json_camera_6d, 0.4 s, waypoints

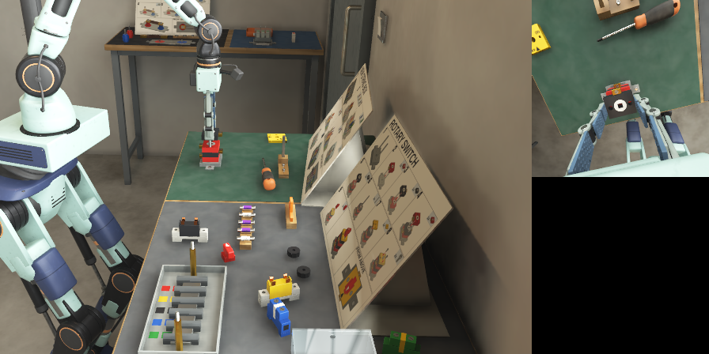R -159 -139 1550, -2 89 45, 0 45 -89, 57. Base. Camera 681, 2 -89 -45
{"arm": {"position": [-0.159, -0.139, 1.550], "rotation": [1.000, 0.021, 0.013, 0.002, 0.451, -0.892], "gripper": 0.057}, "base": [0.000, 0.000, 0.000]}

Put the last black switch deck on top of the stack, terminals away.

{"arm": {"position": [-0.159, -0.120, 1.560], "rotation": [1.000, 0.022, 0.012, 0.001, 0.451, -0.892], "gripper": 0.047}, "base": [0.000, 0.000, 0.000]}
